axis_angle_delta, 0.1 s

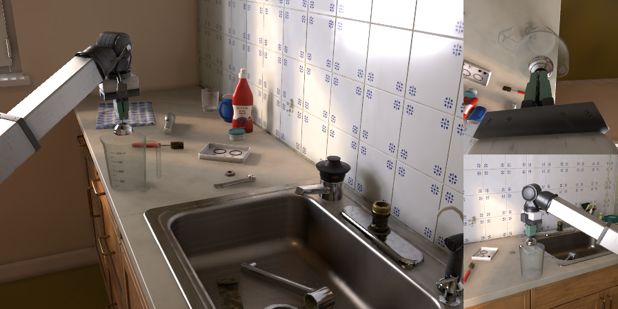R 191 840 213, 1 2 -100, -74 -67 -2, 3. Camera 813 -348 603, -24 90 -36, 97 25 0

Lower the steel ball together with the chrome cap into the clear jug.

position: 0.1 -0.1 -0.8; rotation: -0.77 0.63 -0.01 0.5; gripper: 0.0
